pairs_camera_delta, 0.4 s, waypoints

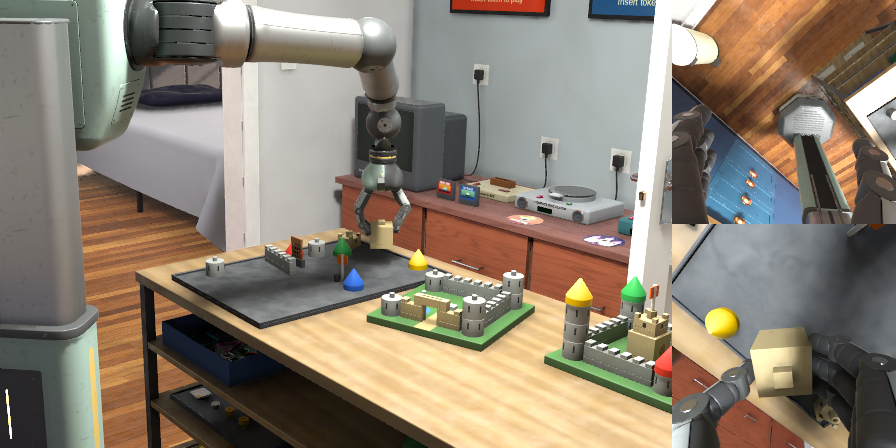R 102 4 1953, -1 96 26, -100 -1 1, 44, tips 0 -32 145, 23 30 146, 0 30 146, -23 30 147. L -685 -333 1915, -1 97 26, 99 4 -10, 126, tips 0 76 145, 23 -74 147, 0 -74 147, -23 -74 147. Base. Camera 613, 1 -96 -26

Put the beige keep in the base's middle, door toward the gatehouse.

R: position x=+61 y=+22 z=-152 rotation rx=+0.1 ry=-26.6 rz=-6.8 grip=-14 thumb thumb_x=+0 thumb_y=+27 thumb_z=-9 index index_x=+0 index_y=-14 index_z=-4 middle middle_x=+0 middle_y=-14 middle_z=-4 ring ring_x=+0 ring_y=-15 ring_z=-4 | L: position x=+1 y=+0 z=-1 rotation rx=+0.1 ry=+0.0 rz=+0.0 | base forward=+0 left=+0 turn_left=+0.0
